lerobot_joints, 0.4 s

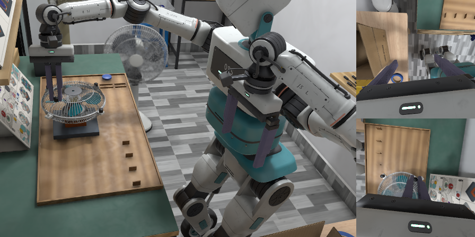R joints 111 24 -119 42 -50 85 117, 634 -240 198, 6 24 -97, 97 -25 -1, 14. L joints 137 67 -93 123 130 -112 64, 281 279 307, 0 0 -100, 0 -100 0, 128. Torso joints 334. Base. Camera 788 803 865, -42 -70 -58, -89 45 10
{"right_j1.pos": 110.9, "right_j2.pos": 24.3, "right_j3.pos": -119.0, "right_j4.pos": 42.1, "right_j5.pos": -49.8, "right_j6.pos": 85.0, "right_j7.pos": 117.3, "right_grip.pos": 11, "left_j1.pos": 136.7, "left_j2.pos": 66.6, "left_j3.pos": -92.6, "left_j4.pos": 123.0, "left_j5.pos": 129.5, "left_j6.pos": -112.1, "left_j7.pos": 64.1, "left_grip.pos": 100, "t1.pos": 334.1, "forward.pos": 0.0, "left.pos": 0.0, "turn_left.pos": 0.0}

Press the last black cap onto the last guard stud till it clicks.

{"right_j1.pos": 110.7, "right_j2.pos": 25.2, "right_j3.pos": -123.8, "right_j4.pos": 47.8, "right_j5.pos": -52.3, "right_j6.pos": 73.4, "right_j7.pos": 147.9, "right_grip.pos": 0, "left_j1.pos": 136.8, "left_j2.pos": 66.6, "left_j3.pos": -92.6, "left_j4.pos": 123.1, "left_j5.pos": 129.6, "left_j6.pos": -112.1, "left_j7.pos": 64.1, "left_grip.pos": 100, "t1.pos": 334.1, "forward.pos": -0.1, "left.pos": 0.0, "turn_left.pos": 0.0}
